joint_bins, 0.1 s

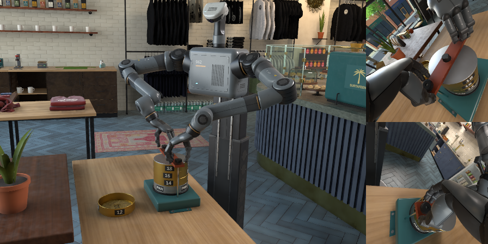R joints 52 67 -77 125 94 -45 -49, 387 -81 226, 1 0 -100, -27 96 0, 47, tips 16 15 123, 26 78 125, 6 78 125, -15 78 121. L joints 47 63 -73 115 66 -36 0, 506 90 225, -1 0 -100, -44 90 0, 46, tips 17 -15 123, 26 -78 124, 6 -78 124, -15 -78 121. Torso joints 845. Base. Camera 1703 960 746, -79 -56 -23, -58 81 2

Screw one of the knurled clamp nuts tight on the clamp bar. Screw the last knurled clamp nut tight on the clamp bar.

128 128 128 128 128 128 128 124 128 128 128 128 128 128 128 128 128 128 128 128 128 128 128 128 128 128 128 122 128 128 128 128 128 128 128 128 128 128 128 128 128 128 128 128
